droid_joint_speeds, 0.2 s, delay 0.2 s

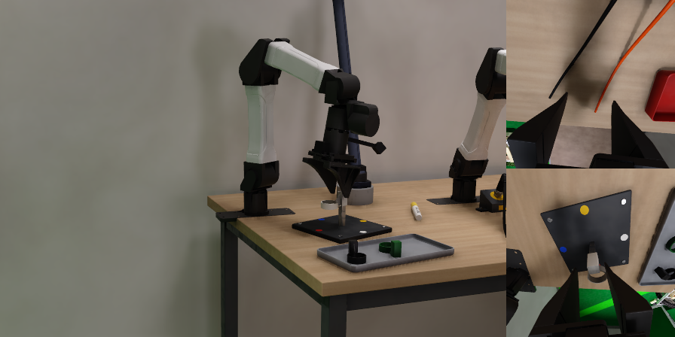R joints 32 -1 111 75 100 102, 269 -150 96, 3 -18 -98, 93 36 -3, 46. L joints 1 27 73 82 89 -1, 397 294 115, -4 -1 -100, 4 100 -2, 75. Camera 2024 -848 509, -95 26 -19, 26 96 0

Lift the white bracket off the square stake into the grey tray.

[0.00, 0.00, 0.09, -0.14, 0.00, 0.00, 0.39, 0.00, 0.00, 0.00, 0.00, 0.00, 0.00, 0.00]
